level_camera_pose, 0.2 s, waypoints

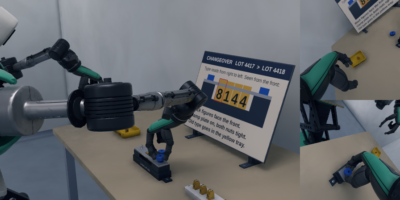R 16 443 980, 1 100 0, -81 1 58, 18, tips 14 30 124, 25 63 125, 7 63 124, -10 40 61, -21 40 55. L -227 346 1290, 0 100 -1, -87 0 -49, 51, tips 15 -14 124, 23 -80 126, 6 -79 125, -10 -40 66, -21 -39 59. Base. Camera 511, -1 27 96, 100 4 0
R504611495501600500419501558018t500500500i500500500m500500500r500500500l500500500 L443586573500600499413500451051t500500500i500500500m500500500r500500500l500500500 B500500500

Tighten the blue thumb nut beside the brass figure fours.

R504610495501600501461499592003t504526489i497487495m499488495r500500497l500500498 L443587573500600499413500451051l500500499
